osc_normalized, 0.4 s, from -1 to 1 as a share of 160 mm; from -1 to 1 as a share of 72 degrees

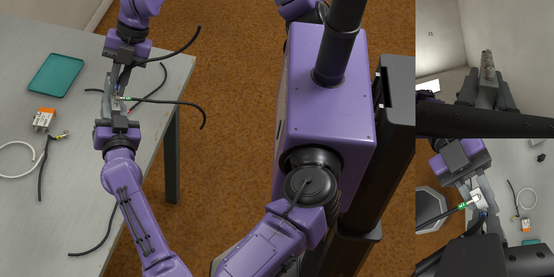R 494 -4 1150, 23 38 -90, 97 1 25, 11. L 506 3 1109, 31 -95 0, 92 30 26, 24. Camera 231 833 2049, 4 -63 -78, -99 -11 4

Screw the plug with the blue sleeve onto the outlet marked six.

[-0.023, 0.008, -0.009, 0.061, 0.025, -0.224, 0.99, 0.000, 0.000, 0.000, 0.000, 0.000, 0.000, 0.99]
